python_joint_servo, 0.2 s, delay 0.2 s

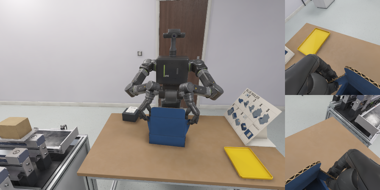R joints 60 19 -50 86 28 -108 108, 572 -132 180, 12 32 -94, 45 -86 -23, 0, tips 15 36 124, 21 49 125, 4 50 125, -13 51 121, -28 87 109. L joints 63 21 -56 86 33 -106 113, 570 127 179, 12 -32 -94, -45 -86 24, 0, tips 15 -39 124, 22 -51 125, 4 -54 124, -12 -56 121, -28 -88 109. Torso joints 348. Base. Camera 1474 29 727, -91 -20 -37, -20 98 -3
right.servo_j([1.045, 0.334, -0.880, 1.503, 0.489, -1.884, 1.892])
right.gripper.move(0.000)
right.move_thumb(0.015, 0.036, 0.124)
right.move_index(0.021, 0.049, 0.125)
right.move_middle(0.004, 0.050, 0.125)
right.move_ring(-0.013, 0.051, 0.121)
right.move_little(-0.028, 0.087, 0.109)
left.servo_j([1.101, 0.366, -0.981, 1.506, 0.583, -1.850, 1.972])
left.gripper.move(0.000)
left.move_thumb(0.015, -0.039, 0.124)
left.move_index(0.022, -0.051, 0.125)
left.move_middle(0.004, -0.054, 0.124)
left.move_ring(-0.012, -0.056, 0.121)
left.move_little(-0.028, -0.088, 0.109)
torso.move(0.348)
base.move(0.000, 0.000, 0.000)

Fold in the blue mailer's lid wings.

right.servo_j([1.038, 0.227, -0.815, 1.425, 0.483, -2.003, 2.217])
right.move_thumb(0.017, 0.055, 0.116)
right.move_index(0.020, 0.038, 0.120)
right.move_middle(0.005, 0.046, 0.123)
right.move_ring(-0.012, 0.050, 0.121)
right.move_little(-0.027, 0.085, 0.109)
left.servo_j([1.074, 0.249, -0.891, 1.425, 0.560, -1.979, 2.283])
left.move_thumb(0.018, -0.057, 0.117)
left.move_index(0.020, -0.039, 0.120)
left.move_middle(0.004, -0.052, 0.123)
left.move_ring(-0.012, -0.053, 0.120)
left.move_little(-0.027, -0.086, 0.109)
